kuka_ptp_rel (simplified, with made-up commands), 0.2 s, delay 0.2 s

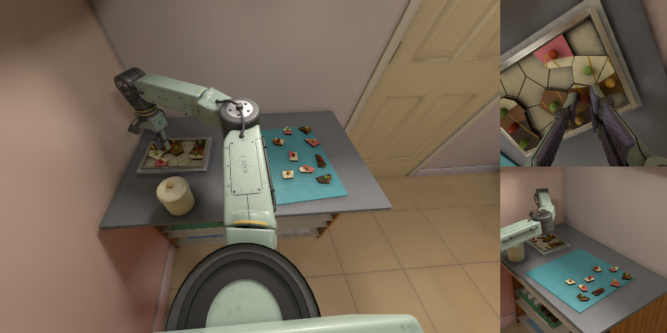R joints 7 96 -90 70 -84 92 -85, 778 300 43, 0 0 -100, 52 85 0, 19. Torso joints 497. Base. Camera 232 -5 540, 63 -4 -77, -7 -100 0

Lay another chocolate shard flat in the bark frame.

PTP_REL {A1 0.01, A2 0.25, A3 0.16, A4 -0.02, A5 0.16, A6 0.22, A7 0.00}
GRIP(9.3)
